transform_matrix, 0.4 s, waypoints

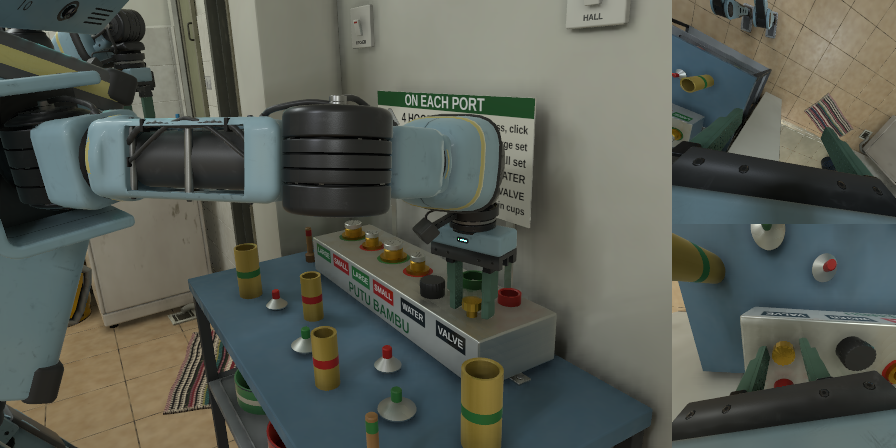R 503 -488 105, 0 0 -100, -4 100 0, 43. L 362 300 347, 0 1 -100, 0 100 1, 110. Base. Camera -90 -898 463, 61 73 -30, 75 -66 -7
right matrix: -0.999 -0.039 0.000 0.503 -0.039 0.999 -0.002 -0.488 0.000 -0.002 -1.000 0.105; gripper: 0.043
left matrix: -1.000 -0.001 0.003 0.362 -0.001 1.000 0.006 0.300 -0.003 0.006 -1.000 0.347; gripper: 0.110
base: 0.000 0.000 0.000

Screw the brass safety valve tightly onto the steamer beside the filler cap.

right matrix: -0.997 -0.082 0.000 0.503 -0.082 0.997 -0.002 -0.488 0.000 -0.002 -1.000 0.105; gripper: 0.000
left matrix: -1.000 -0.001 0.003 0.362 -0.001 1.000 0.006 0.300 -0.003 0.006 -1.000 0.346
